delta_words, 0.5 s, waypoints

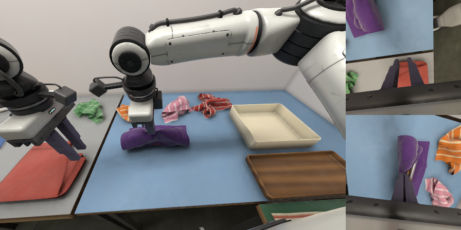R -72 317 278, -1 98 18, -6 -18 98, 2. L -277 320 199, 0 100 0, 6 0 -100, 24. Base. Head -15 42. Camera 428, 0 67 74, 100 0 0

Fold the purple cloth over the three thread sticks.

R right 6 down 16 near 43 tipaway 5 open 2 L right 1 tipaway 0 B500500500 E500500
